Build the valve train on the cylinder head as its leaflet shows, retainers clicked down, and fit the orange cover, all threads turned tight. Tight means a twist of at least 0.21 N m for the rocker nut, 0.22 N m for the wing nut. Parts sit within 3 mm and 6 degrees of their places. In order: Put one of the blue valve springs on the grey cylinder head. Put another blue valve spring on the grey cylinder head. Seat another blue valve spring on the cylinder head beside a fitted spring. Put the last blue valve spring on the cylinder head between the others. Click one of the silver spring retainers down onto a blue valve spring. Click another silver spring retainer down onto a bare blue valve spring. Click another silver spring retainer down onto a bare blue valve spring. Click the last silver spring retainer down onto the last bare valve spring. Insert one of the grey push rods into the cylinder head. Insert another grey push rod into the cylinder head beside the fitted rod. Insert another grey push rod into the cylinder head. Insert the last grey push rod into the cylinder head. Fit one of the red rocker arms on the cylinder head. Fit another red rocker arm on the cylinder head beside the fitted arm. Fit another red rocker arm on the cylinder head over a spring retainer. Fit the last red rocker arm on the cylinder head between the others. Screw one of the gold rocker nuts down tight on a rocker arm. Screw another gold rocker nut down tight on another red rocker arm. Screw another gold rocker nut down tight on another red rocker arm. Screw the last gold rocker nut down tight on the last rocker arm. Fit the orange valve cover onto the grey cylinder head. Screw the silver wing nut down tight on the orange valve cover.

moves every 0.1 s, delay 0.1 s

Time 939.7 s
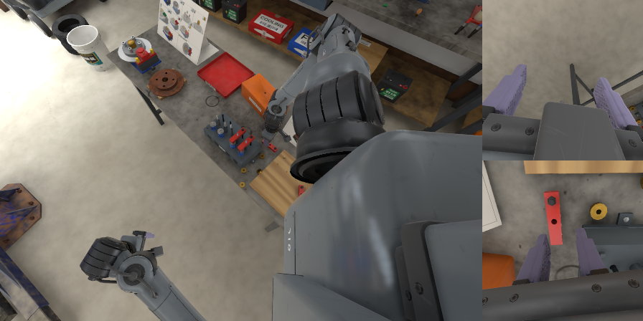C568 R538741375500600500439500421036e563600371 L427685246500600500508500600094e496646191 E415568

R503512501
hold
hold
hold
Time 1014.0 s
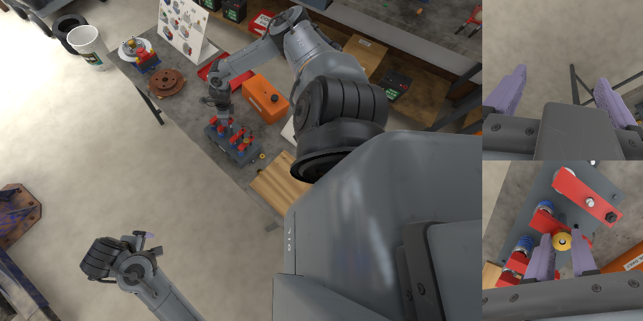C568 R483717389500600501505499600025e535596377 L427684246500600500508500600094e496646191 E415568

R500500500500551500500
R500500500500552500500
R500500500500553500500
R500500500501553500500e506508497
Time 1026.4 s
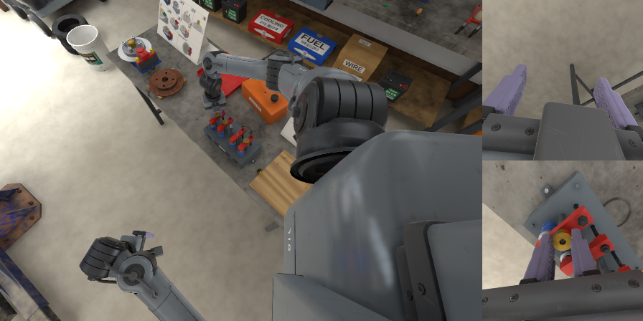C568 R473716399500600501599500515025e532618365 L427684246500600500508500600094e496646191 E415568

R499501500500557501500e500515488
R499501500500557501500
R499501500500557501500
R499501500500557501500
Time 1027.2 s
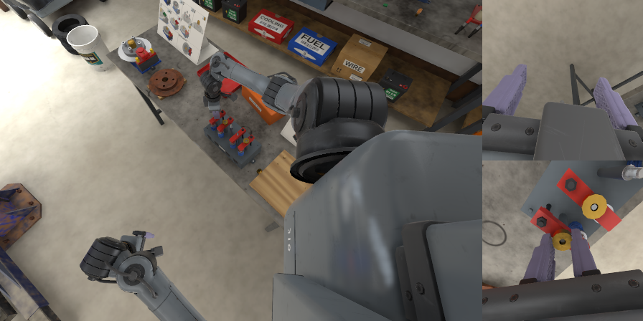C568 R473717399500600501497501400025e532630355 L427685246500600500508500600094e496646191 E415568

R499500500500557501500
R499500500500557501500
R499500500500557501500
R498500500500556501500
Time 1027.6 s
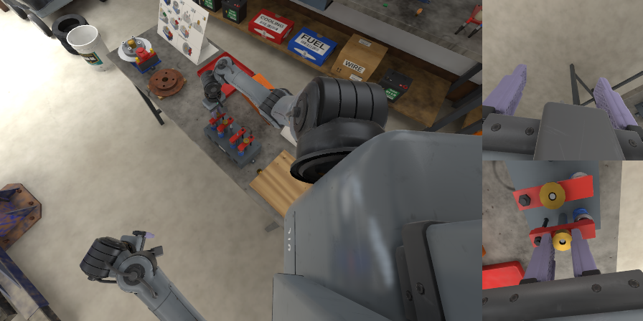C568 R473717399500600501421501438025e530636347 L427684246500600500508500600094e496646191 E415568

R498500501500556501500
R499500500500553501500
R499500500500533501500
R499500500500511501500
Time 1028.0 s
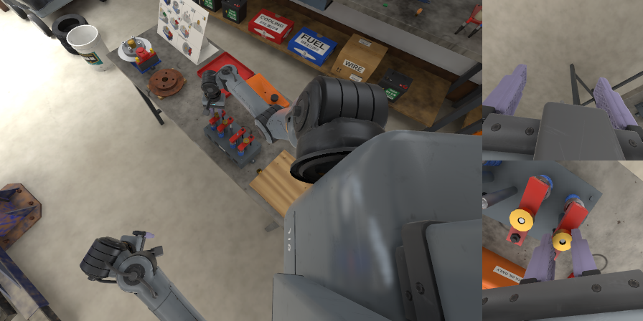C568 R473717399501600501402500518025e527642338 L427685246500600500508500600094e496646191 E415568

R499500500500502501500
hold
R499500500500500501510
R499500500500500500507
hold
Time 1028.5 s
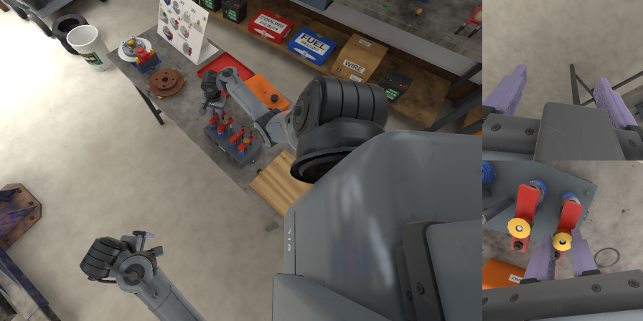C568 R473717399500600500404500528025e527643336 L427685246500600500508500600094e496646191 E415568

hold
hold
hold
R500500500500496501500
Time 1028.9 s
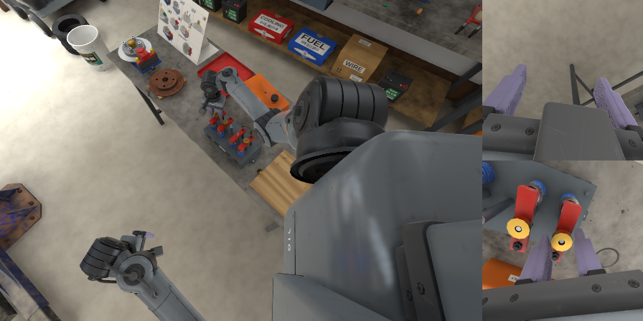C568 R473717399500600501404500528032e527643336 L427684246500600500508500600094e496646191 E415568

R500499500500476500500
R500499501500454499500
R500499501500445500500
R501499500500444500500
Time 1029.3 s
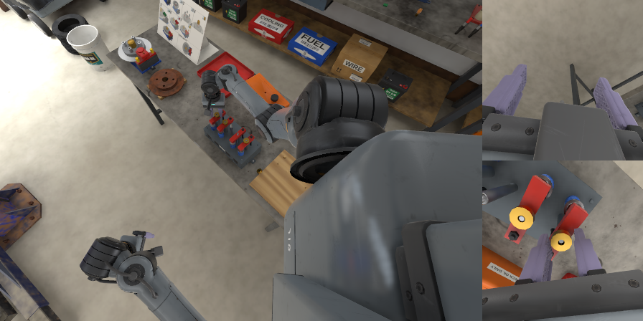C568 R473717399500600501400500491032e528641340 L427684246500600500508500600094e496646191 E415568

R501500500500444500500
R500500500499445500500
R500499500499445499500
R500500500500444499500
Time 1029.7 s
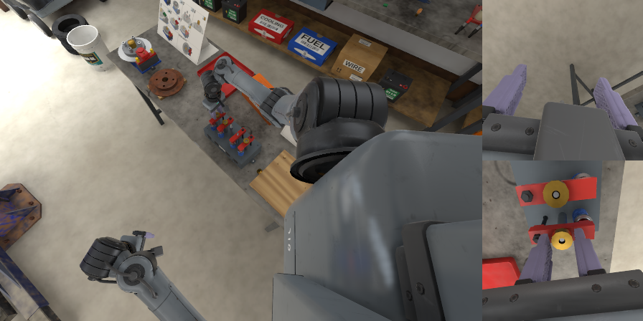C568 R473716399500600501443501418032e531634350 L427684246500600500508500600094e496646191 E415568

R501500500500444500500
R501500500499444500500
R500499500500444500500
R499499500500444500500e501489510
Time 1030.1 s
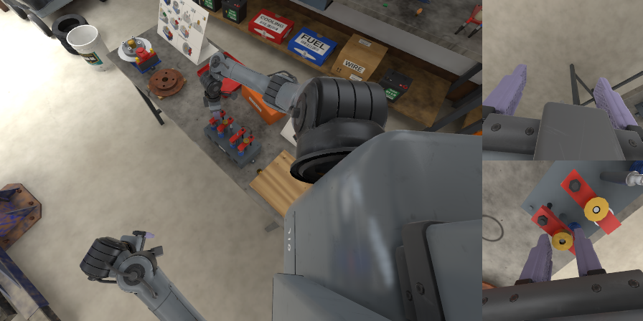C568 R473716399500600501526500404032e532627357 L427685246500600500508500600094e496646191 E415568

R500500500500444499500
R500500500500444500500
R500500501500444500500
R500500500500444500500
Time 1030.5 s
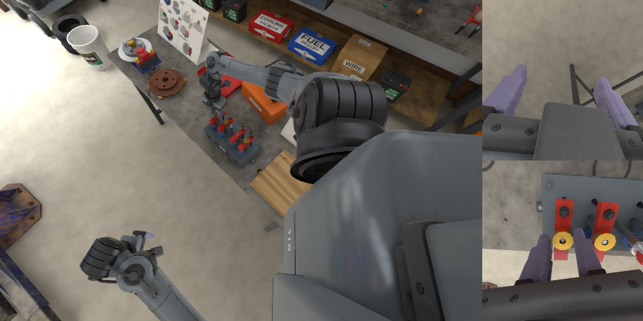C568 R473716399500600501591500458032e533622362 L427685246500600500508500600094e496646191 E415568

R499500499500444500500
R500501500500448500500e497492507
R500501500500468500500
R500501500500490500500
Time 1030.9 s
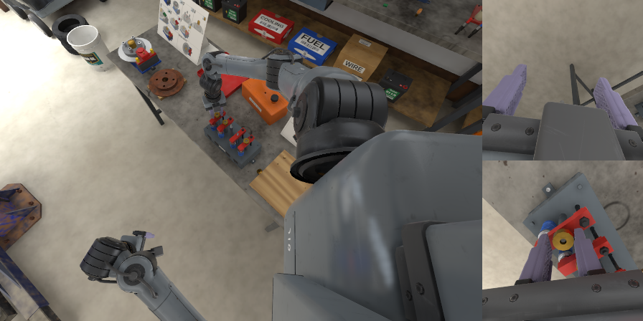C568 R473717399500600501592500540032e532617366 L427685246500600500508500600094e496646191 E415568

hold
hold
R500500500500500500468
hold
hold
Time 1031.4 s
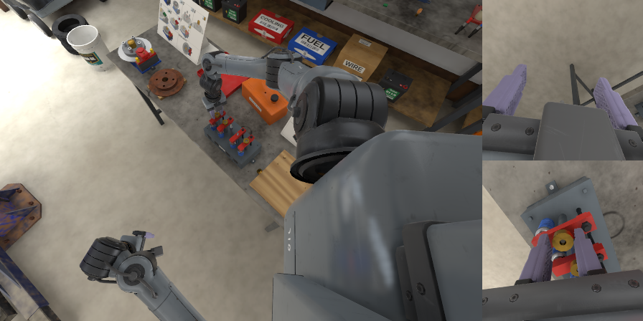C568 R473717399500600501587500549032e532616367 L427684246500600500508500600094e496646191 E415568

hold
hold
hold
R500500500500504500500
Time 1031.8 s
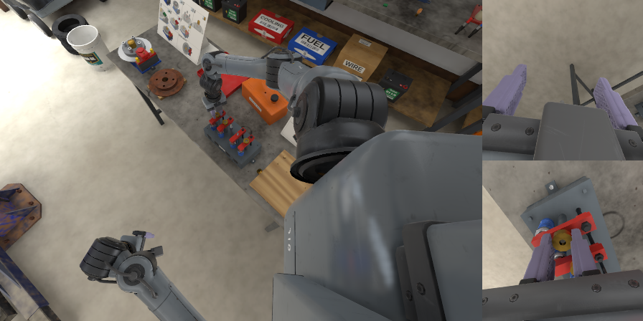C568 R473717399500600501587500549025e532616367 L427684246500600500508500600094e496646191 E415568

R500500500500523500500
R499500500500543500500
R499500500500551500500
R499500500500552501500
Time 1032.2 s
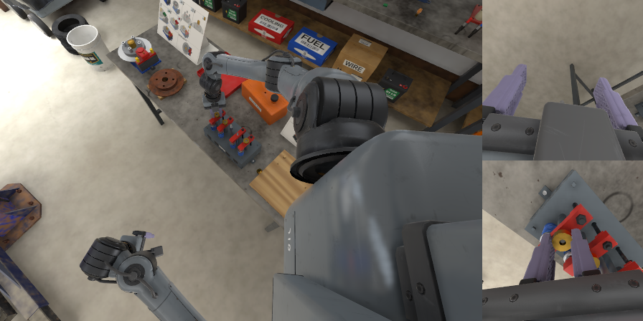C568 R473717399500600501600500505025e532618365 L427684246500600500508500600094e496646191 E415568

R499500500500552501500e502514489
R499500500500553501500
R499500500500553501500
R499500500500553501500
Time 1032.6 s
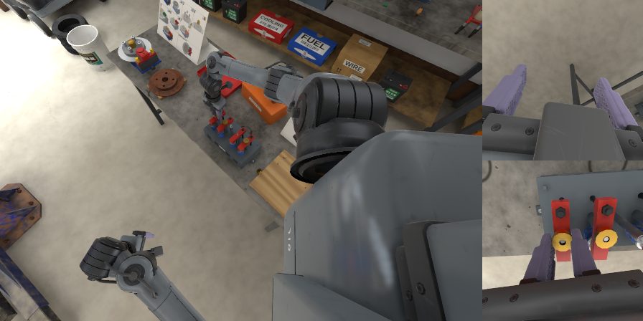C568 R473717399500600501572500431025e533624361 L427684246500600500508500600094e496646191 E415568

R499500500500553501500
R499500500500553501500
R499500500500553501500e498514485
R499500500500552501500
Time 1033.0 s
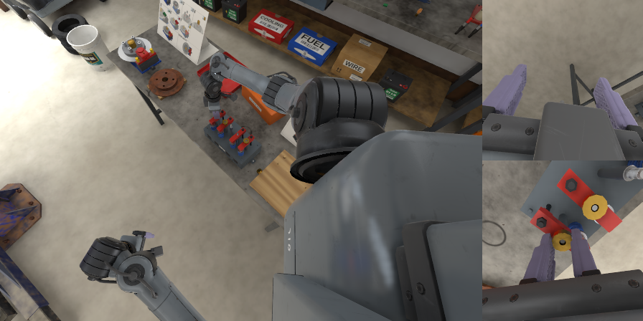C568 R473717399500600501499501400025e532629356 L427684246500600500508500600094e496646191 E415568

R499500500500552501500
R499500500500553501500
R499500500500553501500
R499500500500552501500
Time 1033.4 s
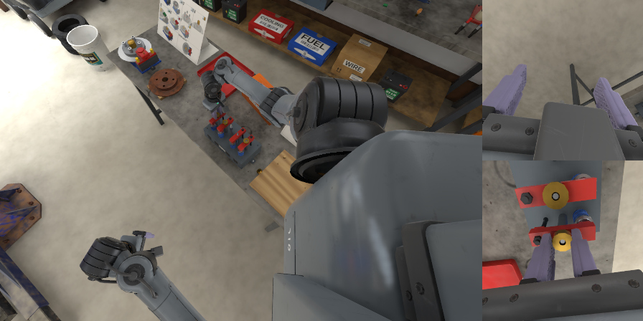C568 R473717399500600501426501433025e531635349 L427685246500600500508500600094e496646191 E415568

R499500500500552501500
R499500500500553501500
R499500501500553501500
R499500500500549501500
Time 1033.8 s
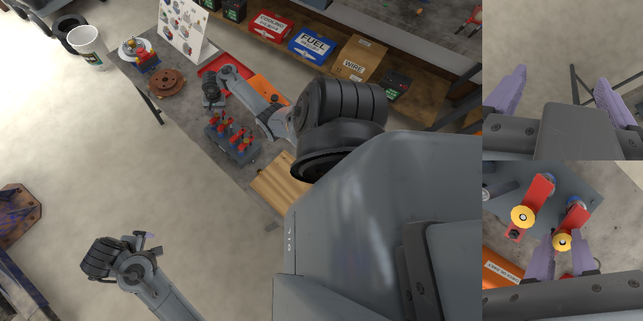C568 R473717399500600501400500508025e528641340 L427685246500600500508500600094e496646191 E415568

R499499500500530501500
R499499500500510501500
hold
hold
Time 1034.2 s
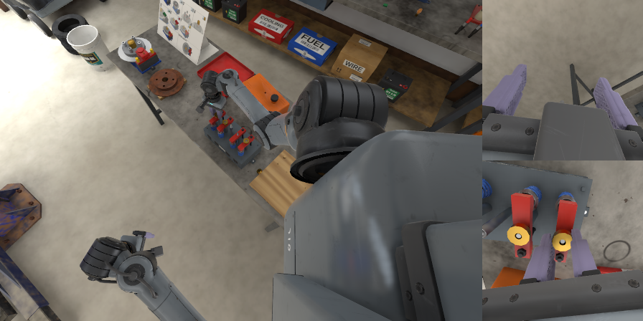C568 R473717399500600500410500544025e526644334 L427685246500600500508500600094e496646191 E415568

hold
hold
hold
R498498500
hold
hold
R499498500500500500510
R499498500500500500507
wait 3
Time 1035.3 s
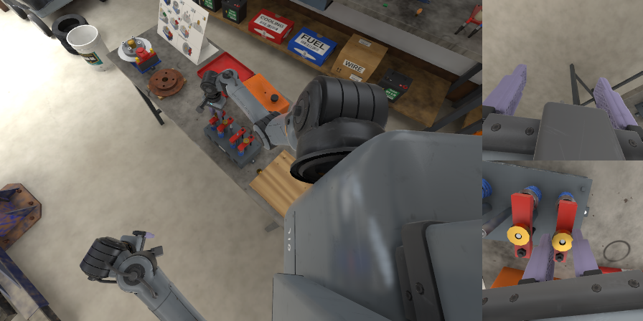C568 R473717399500600501410500544034e526644334 L427684246500600500508500600094e496646191 E415568

hold
R500500500500487500500
R500499500500464500500
R500499501500450500500
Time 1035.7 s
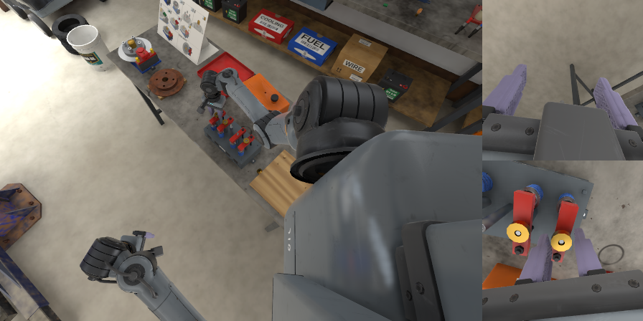C568 R473717398500600501404500529032e526643335 L427685246500600500508500600094e496646191 E415568

R500499501500446500500
R500499500500445499500
R501500500500445499500
R501500500499445500500
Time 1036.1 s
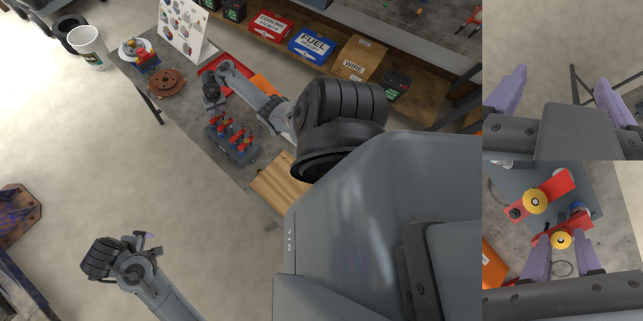C568 R473716399500600501415501447032e529638344 L427685246500600500508500600094e496646191 E415568

R500500500499445500500
R500500500500445500500
R500500499500446499500
R500500500500445499500
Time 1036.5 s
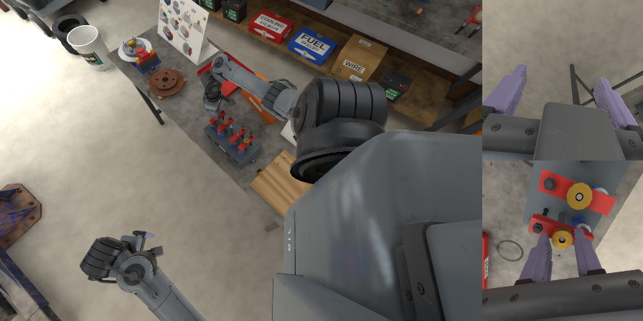C568 R473716399500600501484501401032e532632353 L427685246500600500508500600094e496646191 E415568

R499499500499445500500
R501499500499446500500
R500500500500445500500
R500500500500445500500e501490509
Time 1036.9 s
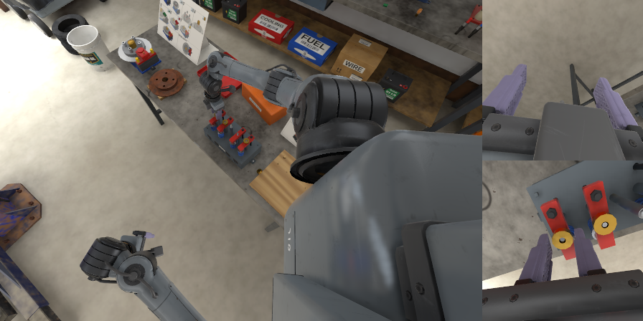C568 R473716399500600501564500423032e533625359 L427685246500600500508500600094e496646191 E415568

R500500500500445500500
R500500500500445500500
R500499501500445500500
R499499500500445500500
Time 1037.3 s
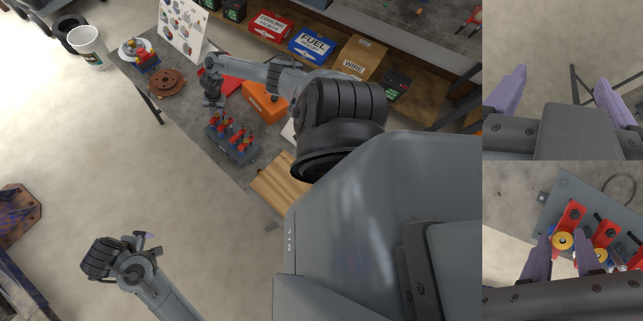C568 R473716399500600501600500498032e533620364 L427684246500600500508500600094e496646191 E415568

R499500500500445500500
R500501500500445499500e497491506
R500501500500445499500
R500501500500458500500
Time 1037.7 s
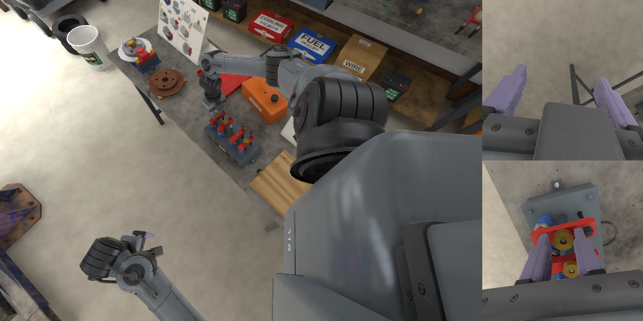C568 R473716399500600501567499574032e532615368 L427684246500600500508500600094e496646191 E415568

R501500500500480500500
hold
hold
hold
hold
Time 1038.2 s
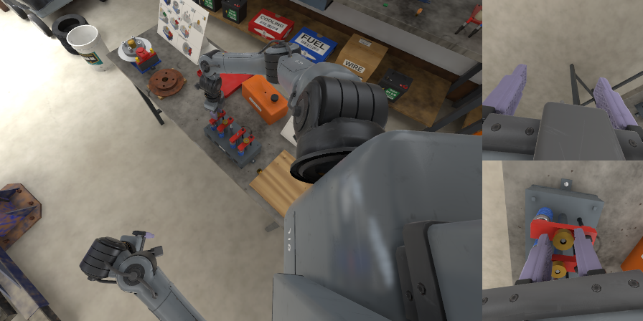C568 R473716399500600501544499590032e531612369 L427684246500600500508500600094e496646191 E415568

R500501500
hold
R500501500
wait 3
R500500500500500500468
hold
hold
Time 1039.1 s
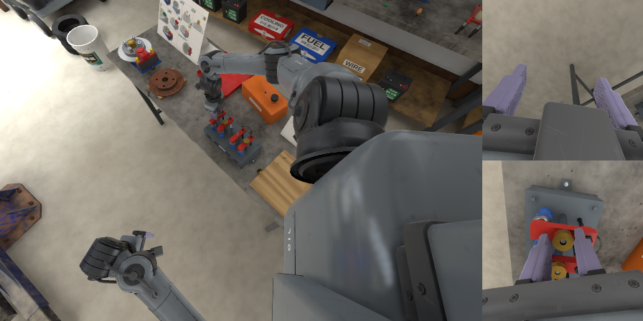C568 R473717399500600501544499590032e531613369 L427684246500600500508500600094e496646191 E415568

hold
hold
hold
R500500500500513500500
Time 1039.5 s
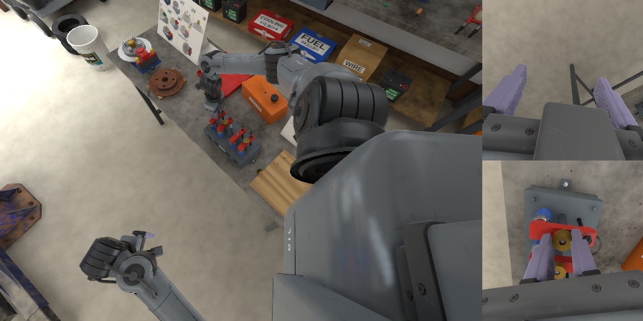C568 R473717399500600501544499590025e531613369 L427684246500600500508500600094e496646191 E415568

R500500500500535501500
R500500500500550501500
R500500500500554500500e502513491
R500500500499554500500
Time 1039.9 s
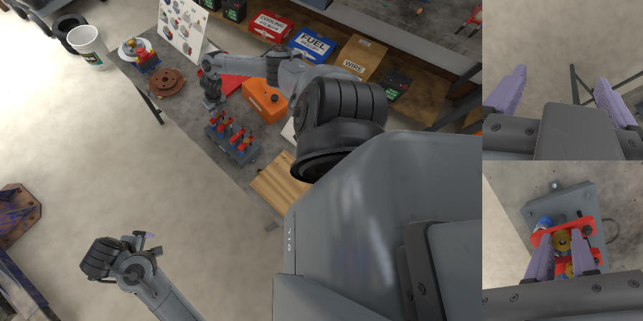C568 R473717399500600501585499552025e532615368 L427684246500600500508500600094e496646191 E415568

R500500500500554501500
R500500500500554501500
R500500500500554501500
R500500500500554501500e501514488
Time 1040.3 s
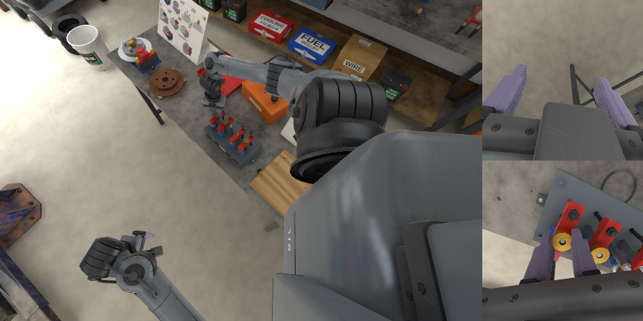C568 R473717399500600501596500471025e533620364 L427684246500600500508500600094e496646191 E415568

R500500500500555501500
R500500500500555501500
R500500500500554500500
R500500500500554500500
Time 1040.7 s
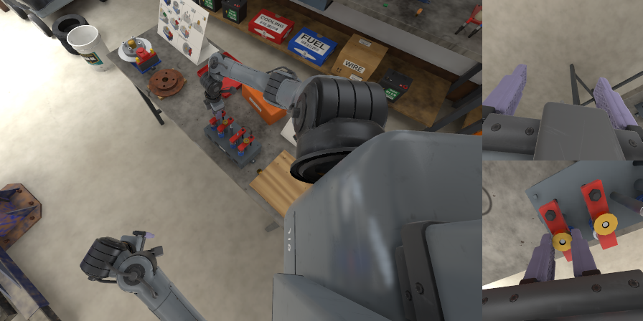C568 R473717399500600501542501409025e533626359 L427685246500600500508500600094e496646191 E415568

R500500500500554501500e498515485
R500500500500554501500
R500500500500554501500
R500500500500554501500
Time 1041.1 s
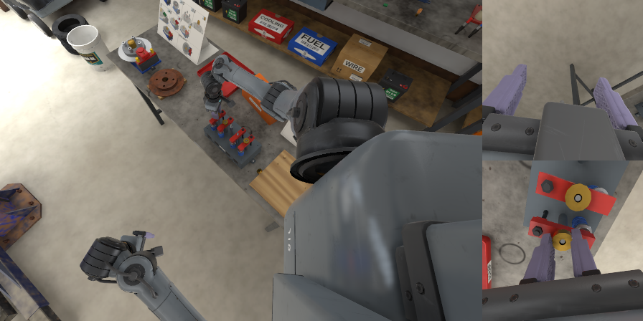C568 R473717399500600501460501408025e532632352 L427684246500600500508500600094e496646191 E415568

R500500500500554500500
R500500500500554500500
R499500500500554501500
R499500500500554501500
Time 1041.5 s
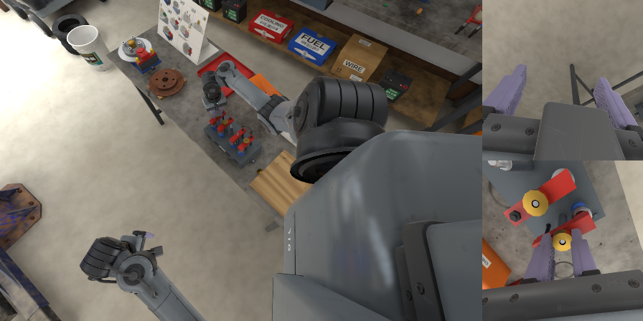C568 R473717399500600501405501469025e529638344 L427684246500600500508500600094e496646191 E415568

R499500500500554501500
R500500500500542501500
R500500500500519501500
hold
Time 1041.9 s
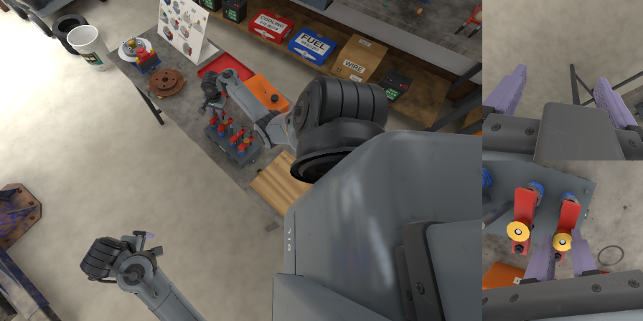C568 R473717399500600501407500536025e527643335 L427685246500600500508500600094e496646191 E415568

hold
R500500500500500500510
R500500500500500500507
hold
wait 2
